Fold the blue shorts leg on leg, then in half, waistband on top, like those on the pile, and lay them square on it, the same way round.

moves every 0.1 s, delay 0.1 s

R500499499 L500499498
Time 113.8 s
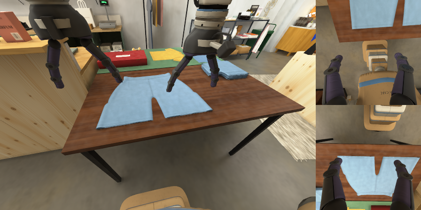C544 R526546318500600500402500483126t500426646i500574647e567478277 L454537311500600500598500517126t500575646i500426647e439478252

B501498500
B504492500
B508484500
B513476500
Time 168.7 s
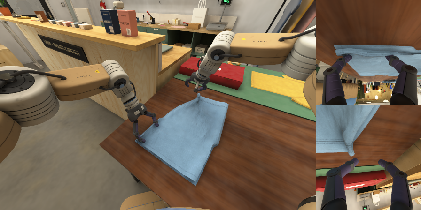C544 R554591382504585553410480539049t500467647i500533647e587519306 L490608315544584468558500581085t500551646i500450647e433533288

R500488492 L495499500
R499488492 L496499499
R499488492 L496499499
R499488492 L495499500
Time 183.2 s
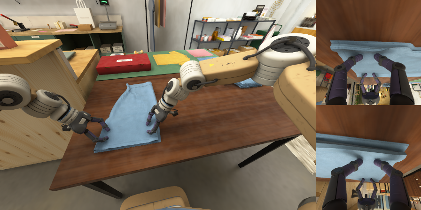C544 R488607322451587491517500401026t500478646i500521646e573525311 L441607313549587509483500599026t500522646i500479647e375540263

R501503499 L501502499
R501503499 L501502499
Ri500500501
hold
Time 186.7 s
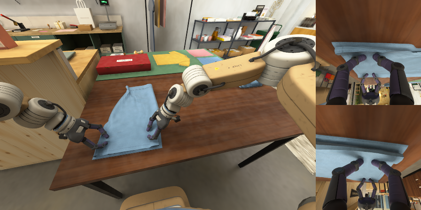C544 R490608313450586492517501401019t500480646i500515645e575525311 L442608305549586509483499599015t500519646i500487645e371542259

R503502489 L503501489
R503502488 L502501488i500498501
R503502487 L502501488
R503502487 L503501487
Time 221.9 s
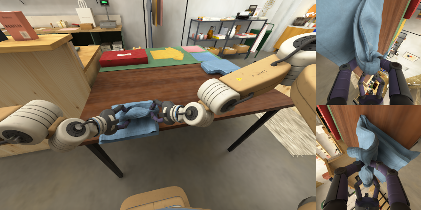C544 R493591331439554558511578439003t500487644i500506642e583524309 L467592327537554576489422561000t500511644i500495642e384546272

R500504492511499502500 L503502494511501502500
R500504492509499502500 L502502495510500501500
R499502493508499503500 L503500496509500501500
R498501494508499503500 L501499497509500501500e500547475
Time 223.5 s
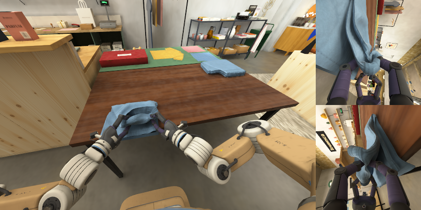C544 R493597326436521574504597476003t500486645i500505642e587584295 L467595324535521591496403524000t500512644i500495643e388590249

R500495499t500501499i500505502e503501499 L501496499t500502500i500494502
R500496499t500495501i500513504 L500496499t500507502i500487504
R500496499t500491501i500516504 L500496499t500511502i500483504
R500496499t500491501i500515503 L500496499i500485502
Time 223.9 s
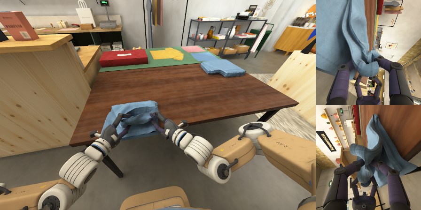C544 R493595327436521574504597476013t500484645i500513645e588585294 L467594324535521591496403524013t500516645i500486646e388590250

R500496499t500493500i500509501 L501496499t500507500i500487500
R500496499t500497500i500503500 L501496499t500503500i500491500
R500496500t500496500i500503499 L501496499t500504500i500492500
R500496500 L500496500
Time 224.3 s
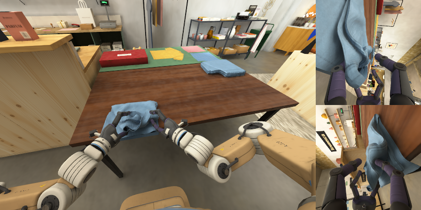C544 R493594327436521574504597476033t500475646i500524647e588585295 L467593325535521591496403524037t500524646i500471647e388590250

R500496499t500496500i500504500 L500496500t500505500i500495499
Rt500497500 L500496499
R500496499t500495500i500505500 L501496499t500505500i500496499
R500496499 L501496499
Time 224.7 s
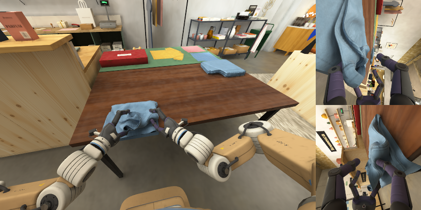C544 R493593327436521574504597476041t500471646i500528647e588584295 L467592325535521591496403524048t500529646i500465646e388589251

R500496499t500495500i500505500 L500496499t500505500i500497500
R500496499 L500496499
R500496499t500495500i500505500 L500496500t500505500i500497500
R500496499
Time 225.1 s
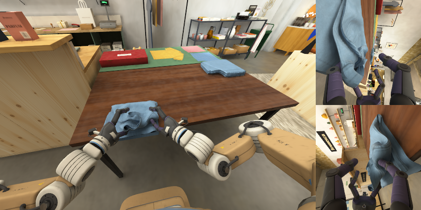C544 R493592328436521574504597476051t500466646i500533647e588584296 L467591325535521591496403524057t500534646i500461646e388589251

L500497499i500499500
Li500501500
Li500502500
Li500503501
Li500504501
Li500504500
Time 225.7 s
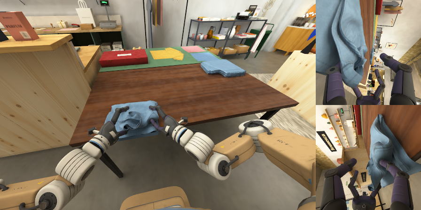C544 R493592328436521574504597476058t500463646i500536647e588583296 L466590325535521591496403524060t500537646i500461647e388588252

hold
R500498498 L501499498i500503500
R501498497 Li500502500
hold
R500498498
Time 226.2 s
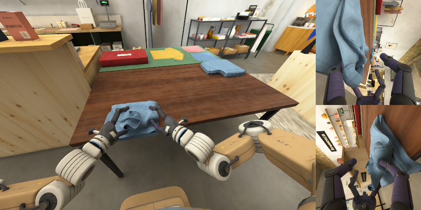C544 R493592327436521574504597476058t500463646i500536647e588584295 L467591325535521591496403524057t500537646i500463647e388588252

R500498499
hold
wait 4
R505498497499498500500i500501500 L496499495t500501500
R511498496498497501500t500499500i500502500 L490499492499502499500i500500499
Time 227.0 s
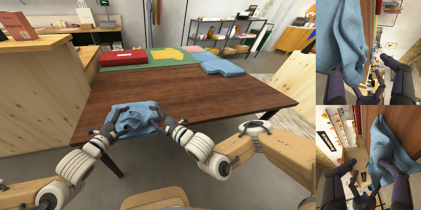C544 R493591327436521574504597476058t500463646i500537647e588584295 L467591325535521591496403524057t500537646i500463647e388589252

R515499495497496501500 L487499491498503499500
R515499495497495501500t500498500i500502500 L485499490498503499500t500501500i500499500
R516498495497495501500 L486499490498503499500t500501500i500499500
R516498494496495501500t500498500i500502500 L485499490498504498500t500502500i500498500
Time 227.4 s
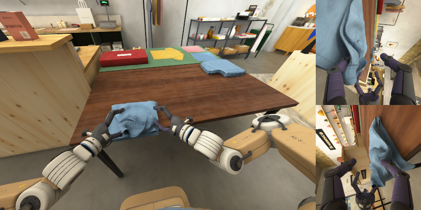C544 R499591326432523569504596473060t500461646i500538647e599575296 L461591322538522590495404526059t500538646i500463646e379582248

R516499495496495501500i500501500 L484499490498504498500
R514499496496494501500t500498500i500502500 L484499490497504499500i500498500
R512498496496494501500t500499500 L485499490497505499500t500501500
R510498497495494501500t500498500i500502500 L487499491497505498500t500501500
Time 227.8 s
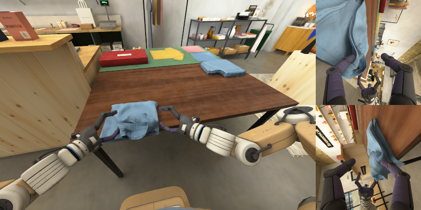C544 R505591324426525563505595468064t500460646i500540647e611563295 L454591318543524587494405530062t500540646i500461646e369571242

R505498498494495500500i500502500 L489499493497505498500t500501500
R502498499492497499500t500497500i500503500 L490498494497505498500t500502500i500498500
R500496500490499498500 L493498495496504498500
R499492501489500498500t500497500i500503500 L497498497494503498500t500503500i500497500
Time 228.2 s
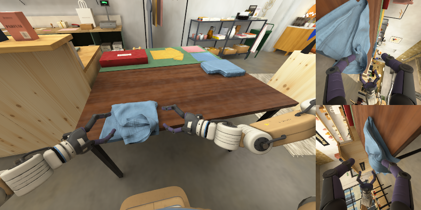C544 R508591324422530555507591460068t500457646i500542647e616553293 L449591315550527582494406534065t500541646i500460646e362562235

R499490501489501498500 L500496499491502498500
R498489502489500497500t500497500i500504500e496470505 L501493500489501498500t500503500i500497500
R498487502489500497500i500503500e492468506 L502490500489500498500
R498486503488501497500t500496500i500504500 L502488501488500498500t500504500i500496500
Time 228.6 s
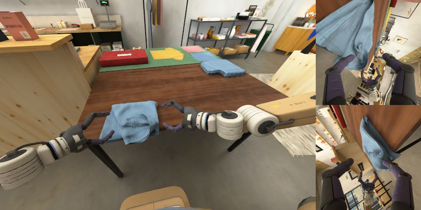C544 R507588324423541550510584446074t500454646i500545647e616540295 L449590315553535577492411546070t500544646i500457646e361555235

R497486504488501497500 L503486501487499499500
R497486504488501497500t500496500i500504500 L503484502487499499500t500504500i500496500
R497487504487501497500 L503484502487499498500e505471518
R497489504487501497500t500497500i500504500 L504486502486500498500t500504500i500496500
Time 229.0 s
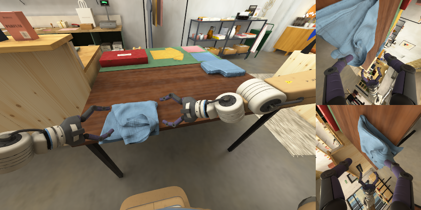C544 R506582326426552542512573432082t500450646i500549647e612525297 L450584316554547570489421561078t500548646i500453646e362545241

R496491504488500496500 L504487502486500499500
R496494504488500496500t500498500i500503500 L504488502487499499500t500503500i500496500
R496496504489499495500 L504492502487499499500
R495497504491497493500t500498500i500502500 L505494503487499499500t500503500i500497500
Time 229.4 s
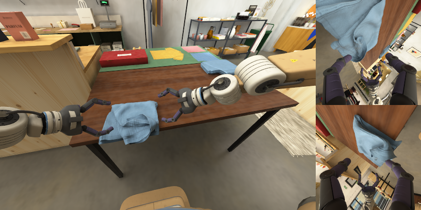C544 R504580328429563532515558420088t500447646i500552647e607517297 L451580317554558560487435575086t500552646i500449646e364534248

R495498504491496493500t500498500 L506496504487500500500t500502500
R495498504491496493500t500497500i500502500 L505498503487500502500t500503500i500497500
R495498504491496492500i500502500 L506498504487501503500i500498500
R494498504491496492500t500498500i500503500 L507498504488501502500t500502500i500497500
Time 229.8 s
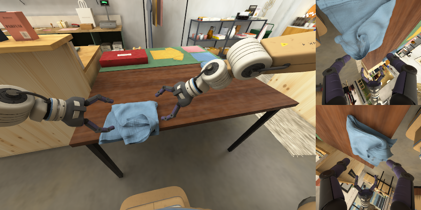C544 R502579330435573519524544413093t500445646i500554647e599512299 L453579318554569548487451586091t500554646i500447646e369528255

R493498504491496493500i500502500 L507498504488500502500i500498500
R493499504491497493500t500498500i500502500 L507498505488500502500t500502500i500498500
R494499504492497493500 L508499505488501502500
R494499504492497494500t500498500i500502500 L507499505488501503500t500502500i500498500
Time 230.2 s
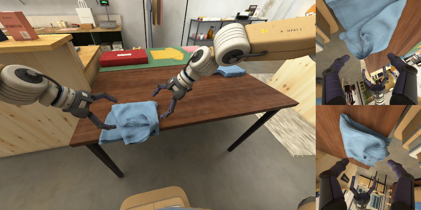C544 R500580332443582504534528410097t500443646i500556647e589509302 L456579320552579533489468594096t500556646i500444647e377523262

R493499504492497494500 L507499505489500503500i500498500
R493499504493496494500t500498500i500502500 L508499505490500502500t500502500i500497500
R494500503493497494500i500502500 L508500505490500502500i500498500
R494500503493497494500t500498500i500502500 L508500505490500502500t500502500i500498500
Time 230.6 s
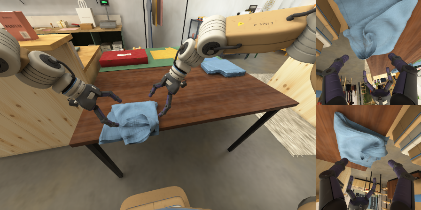C544 R497580334451587491540514409101t500441646i500558647e577507304 L459579322549585519490484598100t500558646i500442647e386520270

R494500504493497494500 L508500506490500502500
R493500504493497494500t500498500i500502500 L508500506491501501500t500502500i500498500
R494501503494498494500t500499500 L507501505491501502500
R494501502494498495500t500499500i500502500 L507501504492500502500t500502500i500498500
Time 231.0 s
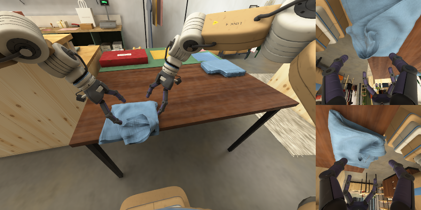C544 R494580335459589479545499411105t500439646i500560647e563508305 L462580325547588505491499600104t500561646i500440647e396517276

R494501502494498496500 L507501504492500502500
R494500503495498496500t500499500 L507501504493500501500
R495500503496498496500 L507501504494500501500i500499500
R495500501496498496500t500499500i500501500 L506501503494500501500t500501500i500499500
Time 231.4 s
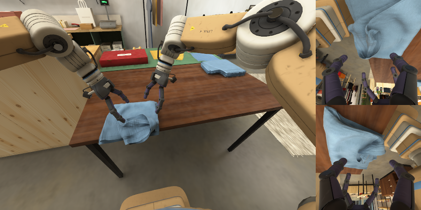C544 R492581337466589470547488413108t500438646i500562647e549512304 L465581327545589494491511599107t500563646i500439647e408516280

R496501501496498497500 L506501503494500502500i500499500
R497501500496498497500 L506500502495500501500
hold
R500499498 L501499499
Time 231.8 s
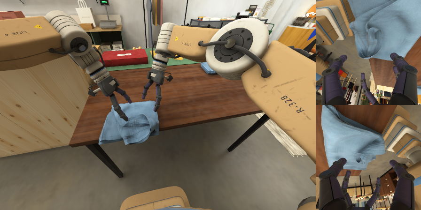C544 R490582338472589463549480415110t500437646i500562647e538519302 L467582329544589486491520598109t500564646i500438647e420515283

L500499498500500501500
R501499497
L501499497500500500500
hold
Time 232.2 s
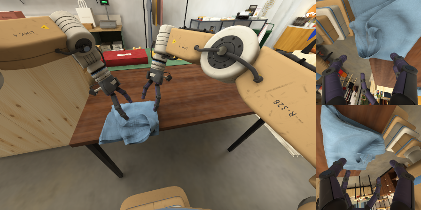C544 R489582338473589462549479416110t500436646i500562647e537520302 L467582329543589485491520597109t500564646i500438647e422515283

hold
hold
hold
R502499497 L500500497
hold
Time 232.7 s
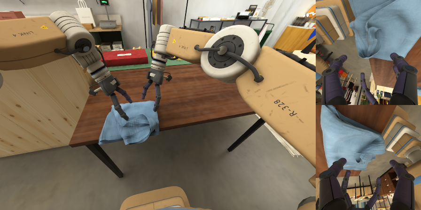C544 R489582338473589462549479416110t500436646i500562647e537520302 L467582329543589485491520597109t500564646i500438647e422515283

R502499497
L501499497
hold
hold
R499503496 L499504498
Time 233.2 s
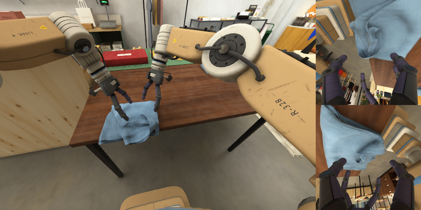C544 R490582338473589462549479416110t500436646i500562647e537520302 L468582329543589485491521597109t500564646i500438647e422515283

R497508495 L497509498
R496512495 L496512499
R496514494 L495514499
R496516493 L496516498
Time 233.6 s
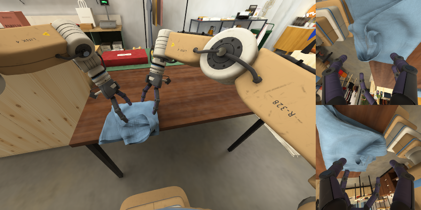C544 R488586337473589462549479416110t500436646i500562647e537521303 L466586329543589485491521597109t500564646i500438647e420517284

R496517492 L496518498
R496517492 L497518498
R497517492 L497519498
R498516492 L498517497
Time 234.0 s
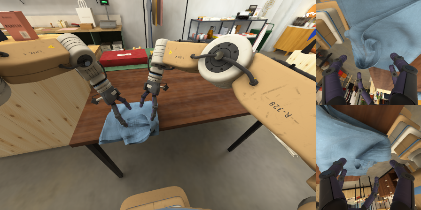C544 R486594335473589462549479416110t500436646i500562647e537524303 L464594329543589485491521597109t500564646i500438647e418522285

R500515492 L499516496
R500512493 L500513497
R501510493 L501510497
R504505491 L501505495
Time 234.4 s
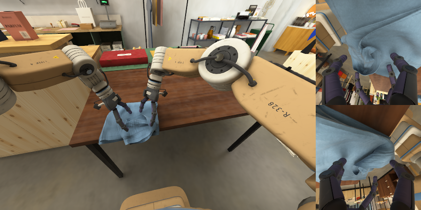C544 R485601332473589462549479416110t500436646i500562647e538526304 L464601329543589485491521597109t500564646i500438647e416527285

R507500488 L501500494
R508498486 L501498493
R508498486 L502499491
R508497487 L502499491
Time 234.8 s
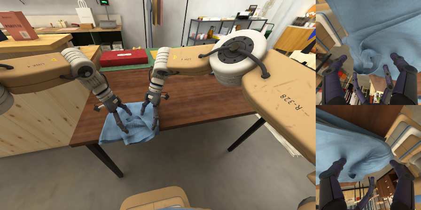C544 R487602328473589463549480415110t500436646i500562647e543523306 L464602327543589485491520597110t500564646i500438647e413528285

R508497487 L502499490
R508496488 L502498489
R508495489 L502499487
R508493489 L502499486
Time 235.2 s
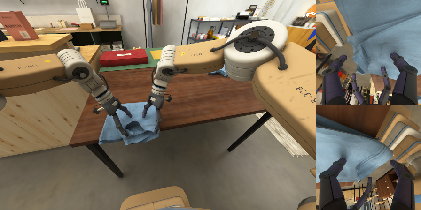C544 R490601323472589463549480415110t500436646i500562647e549520307 L465602323543589485491520598110t500564646i500438647e409528284

R508492490 L503498485
R508491490 L503497485
R508492489 L502497486
R508493490 L502496487
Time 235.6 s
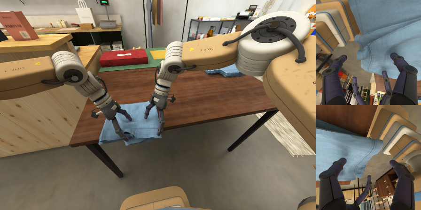C544 R493598319472589463549480415110t500436646i500562647e555516307 L466602317543589486491520598110t500564646i500438647e404529283

R509492490 L502495487
R509493489 L501493488
R509494489 L501492489
R508494489 L501492489
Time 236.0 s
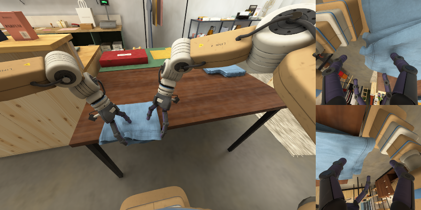C544 R497595315473589463549480415110t500436646i500562647e561514307 L466600312543589486491520598110t500564646i500438647e400529281

R508496490 L501493488
R509498489 L500495488
R510499489 L501496488
R510500489 L501496487
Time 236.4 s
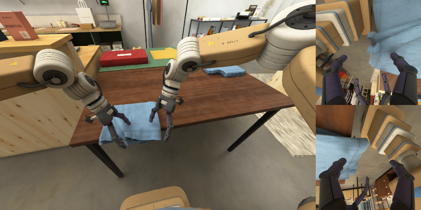C544 R500594311472589463549480415110t500436646i500562647e567513307 L466598308543589486491520598110t500564646i500438647e397528280

R510501489 L500496487
R509502489 L500497487
R508502489 L501498487
R508503489 L501500487
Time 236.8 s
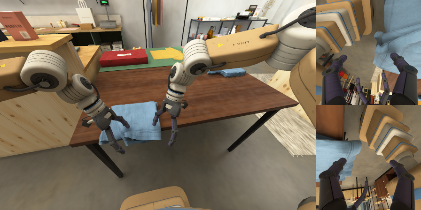C544 R504595307472589463549480415110t500436646i500562647e572513307 L466597303543589486491520598110t500564646i500438647e394528278

R508503490 L501501487
R507504490 L500503487
R507505490 L500504487
R506504491 L501505487
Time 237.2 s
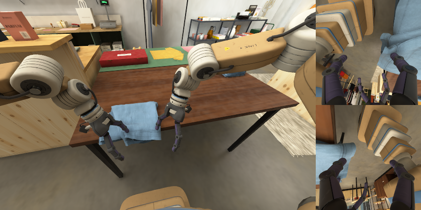C544 R507597303473589462549479415110t500436646i500562647e576514307 L466598298543589485491520598110t500564646i500438647e392530277

R506504491 L501505488
R505504491 L501504489
R504504493 L501503490
R504503493 L501503491
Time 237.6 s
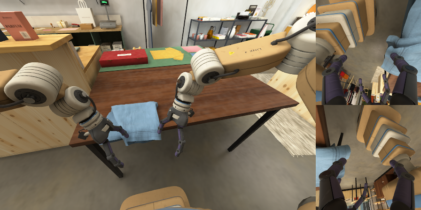C544 R509600299472589463549479415110t500436646i500562647e579515307 L466601293543589485491520598110t500564646i500438647e390532276

R504503493 L501502492
R503504493 L501502492
R502503494 L500502492
R501501496 L500501495
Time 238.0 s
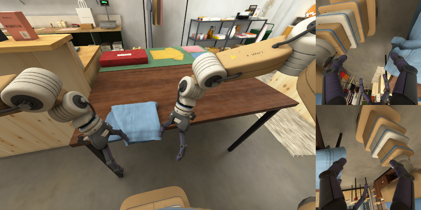C544 R511602297473588462549479415110t500436646i500562647e580516307 L467602290543589485491520597110t500564646i500438647e389534275

hold
R501499499
hold
hold
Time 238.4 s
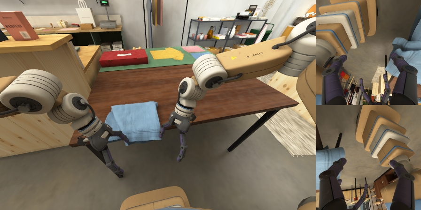C544 R511602296473588462549479415110t500436646i500562647e581517308 L467603289543589485491521597110t500564646i500438647e388534275

hold
R499499500
L500498500
hold
hold
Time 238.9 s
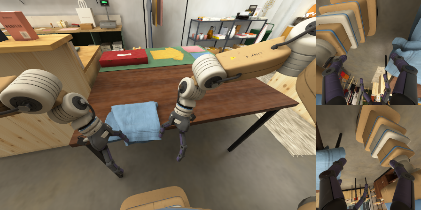C544 R511602297473588462549479415110t500436646i500562647e581517308 L467603289543589485491521597110t500564646i500438647e388534275

hold
B495500500
B483500501
B468500501
R501497496 L501498496 B456500501
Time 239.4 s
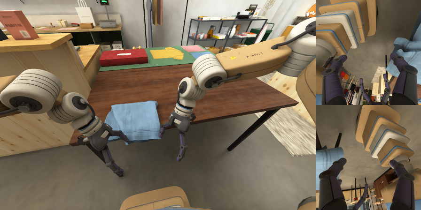C545 R511602296473588462549479416110t500436646i500562647e581517306 L467603289543589485491521597110t500564646i500438647e389534274

B451500502
B454501502
B464501501
B479500500
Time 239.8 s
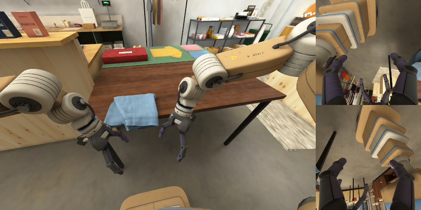C544 R511602297472589463549480415110t500436646i500562647e580517308 L467602290543589486491520598110t500564646i500438647e388534276

hold
hold
hold
hold
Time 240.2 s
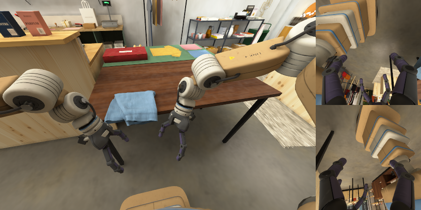C544 R511602297473588462549479415110t500436646i500562647e580517308 L467603290543589485491521597110t500564646i500438647e388534275

hold
hold
hold
R499499502502501501500 L498499501502500500500t500499500
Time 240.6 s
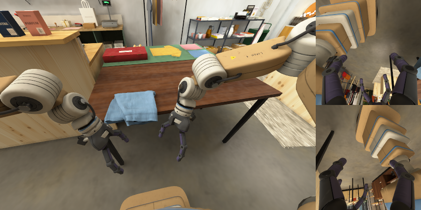C544 R511602297473589462549479415110t500436646i500562647e581517308 L467603289543589485491520598110t500564646i500438647e388534275

R497500504504501503500t500502500 L496499503505500500500t500498500i500501500
R496500504505501504500t500505501i500494501 L495500505507499500500t500499500
R495500505506502504500t500501500i500501500 L495500505507499500500
R495500506507502504500t500504501i500494501 L495500506507500500500t500496500i500506501
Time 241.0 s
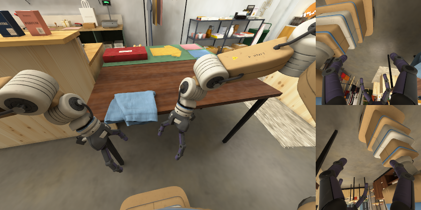C544 R510602298469589467549485414107t500438646i500562647e582517307 L465603291543590491491514599108t500562646i500438647e387534274

R495501507507502504500t500498499i500502499 L494500506508500500500t500499500i500501500
R495501508507502505500t500505501i500492501 L493501507509499500500t500495501i500509501
R494501507508502505500t500500499i500501499 L493502507509499499500t500501500i500499500
R494501507508502505500t500505500i500494500 L493502507510499499500t500496500i500506500
